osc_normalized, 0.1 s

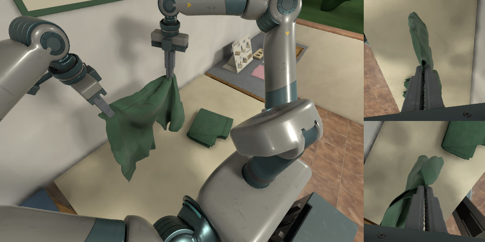R 550 -105 559, 0 0 -100, -82 -57 0, 4. L 485 193 559, 5 -25 -97, 98 17 0, 3. Base. Camera 58 263 955, 48 -45 -75, -64 -77 5

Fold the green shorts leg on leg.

[0.000, 0.000, 0.000, 0.000, 0.000, 0.000, 1.00, 0.000, 0.000, 0.000, 0.000, 0.000, 0.000, 1.00, 0.000, 0.000, 0.000]
